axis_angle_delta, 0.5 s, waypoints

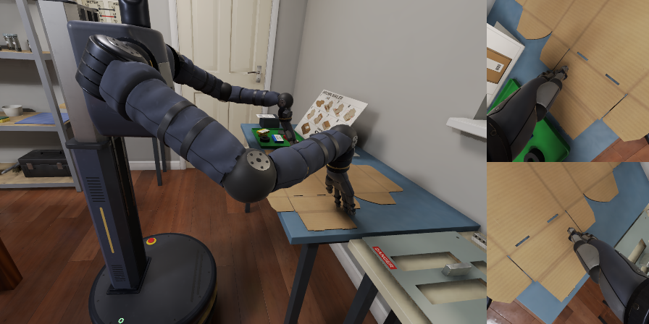R 579 -182 779, -44 -15 -88, 84 26 -47, 29, tips 55 104 74, 26 141 101, 4 156 99, -18 145 97, -40 121 87. L 552 264 778, -46 9 -88, -87 16 47, 30, tips 55 -104 74, 27 -141 101, 3 -157 98, -18 -145 97, -40 -121 88. Base. Camera 280 -711 1182, 10 89 -44, 100 -8 6

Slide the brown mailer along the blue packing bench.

right position: -7.4 -1.8 -0.1; rotation: -0.02 1.00 0.03 1.1; gripper: 2.7; index: 0.1 0.3 -0.4; middle: 0.1 -0.6 0.7; ring: 0.0 0.0 0.0; little: -0.1 0.1 -0.2
left position: -7.4 -1.7 -0.1; rotation: -0.01 0.98 -0.21 1.0; gripper: 2.7; thumb: 0.0 0.0 0.0; index: 0.0 -0.2 -0.3; middle: 0.2 0.7 0.7; ring: 0.1 0.1 0.1; little: -0.1 -0.2 -0.3
